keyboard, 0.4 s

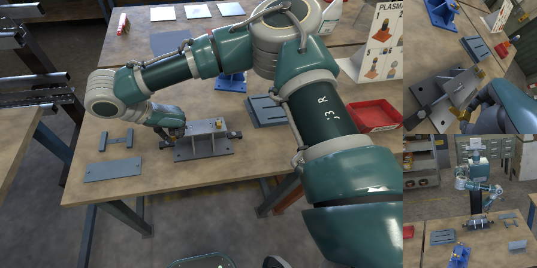R -79 442 311, 8 99 -12, 88 -1 47, 4, tips 15 33 124, 16 57 125, 7 45 63, -10 42 56, -22 42 51. Base. Head -10 54. Camera 555, 0 81 59, 100 0 0

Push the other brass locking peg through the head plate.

> d27 f4 w5 i1 e15 x3
